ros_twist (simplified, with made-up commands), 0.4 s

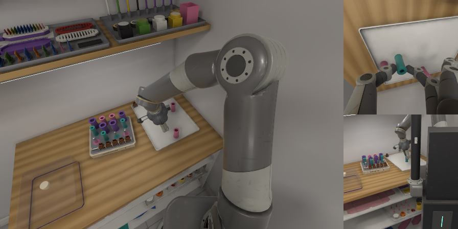R 548 217 102, 30 -16 -94, 89 39 22, 21, tips 0 -22 176, 30 114 166, 0 22 178, -30 117 163. Base. Camera 18 158 779, 66 2 -75, 3 -100 0

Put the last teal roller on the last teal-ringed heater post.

twist: {linear: {x: -0.037, y: 0.169, z: 0.071}, angular: {x: 0.00, y: 0.02, z: 0.64}}
gripper: {position: 0.006}
thumb: {thumb_x: 0.000, thumb_y: 0.000, thumb_z: 0.000}
index: {index_x: 0.000, index_y: -0.002, index_z: 0.003}
middle: {middle_x: 0.000, middle_y: 0.000, middle_z: 0.000}
ring: {ring_x: 0.000, ring_y: -0.005, ring_z: 0.004}
cmd_vel: {linear: {x: 0.000, y: 0.000}, angular: {z: 0.000}}
